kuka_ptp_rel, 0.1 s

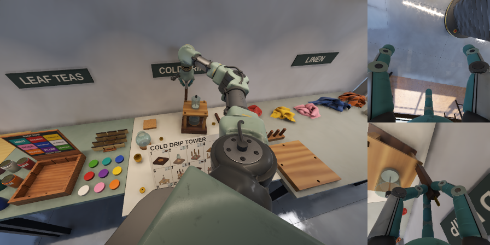R joints 79 76 -64 69 95 -104 81, 476 -723 313, 23 -37 -90, 48 -77 43, 13, tips 0 -11 143, 16 4 145, -15 4 145. L joints 110 26 68 127 33 109 79, 95 538 374, 0 0 -100, 0 -100 0, 142, tips 0 82 147, 71 -41 147, -71 -41 147. Torso joints 416. Base. Head -57 43. Camera 70 -70 696, 40 -61 -69, -84 -55 0

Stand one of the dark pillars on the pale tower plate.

R: PTP_REL {A1 0.14, A2 -0.36, A3 -0.05, A4 -0.39, A5 0.38, A6 -0.71, A7 -0.40}
R: GRIP(0.0)
